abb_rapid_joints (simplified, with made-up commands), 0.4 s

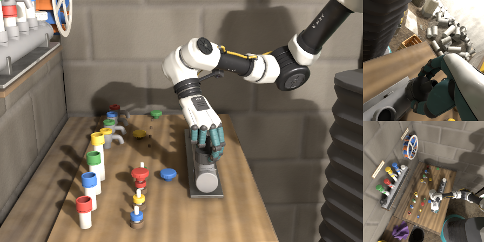R joints 5 36 107 76 -102 -75, 352 -290 116, 0 0 -100, -10 100 0, 44, tips 15 14 124, 24 73 125, 7 74 125, -9 41 59, -21 41 53. Torso joints 447. Base. Camera 831 610 552, -39 -86 -33, -91 42 0
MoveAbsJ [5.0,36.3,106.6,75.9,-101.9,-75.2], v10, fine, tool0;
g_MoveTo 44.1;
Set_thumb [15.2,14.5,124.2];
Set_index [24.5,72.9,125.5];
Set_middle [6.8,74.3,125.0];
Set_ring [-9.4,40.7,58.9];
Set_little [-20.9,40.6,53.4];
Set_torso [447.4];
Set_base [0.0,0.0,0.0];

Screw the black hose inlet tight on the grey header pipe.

MoveAbsJ [-13.5,45.5,121.0,62.8,-66.6,-31.1], v200, fine, tool0;
g_MoveTo 29.0;
Set_thumb [16.5,35.6,120.4];
Set_index [22.8,61.6,123.3];
Set_middle [6.3,63.8,122.1];
Set_ring [-10.4,42.1,56.0];
Set_little [-21.2,41.8,50.7];
Set_base [0.1,0.0,0.0];
